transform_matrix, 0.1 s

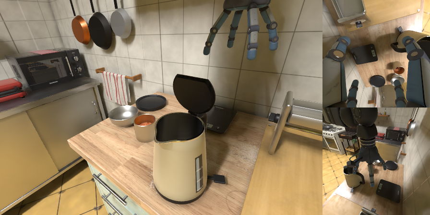R 592 -154 342, 3 -1 -100, -52 85 -3, 150, tips 0 -86 147, 86 0 147, 0 86 147, -86 0 147. Base. Camera 110 -260 410, 68 56 -48, 61 -79 -6
matrix: -0.854 -0.519 0.032 0.592 -0.519 0.854 -0.011 -0.154 -0.022 -0.026 -0.999 0.342; gripper: 0.150; thumb: 0.000 -0.086 0.147; index: 0.086 0.000 0.147; middle: 0.000 0.086 0.147; ring: -0.086 0.000 0.147
base: 0.000 0.000 0.000

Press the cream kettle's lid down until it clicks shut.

matrix: -0.855 -0.518 0.032 0.591 -0.519 0.855 -0.011 -0.154 -0.022 -0.026 -0.999 0.341; gripper: 0.117; thumb: 0.000 -0.049 0.157; index: 0.067 0.001 0.154; middle: 0.000 0.067 0.154; ring: -0.067 0.001 0.154
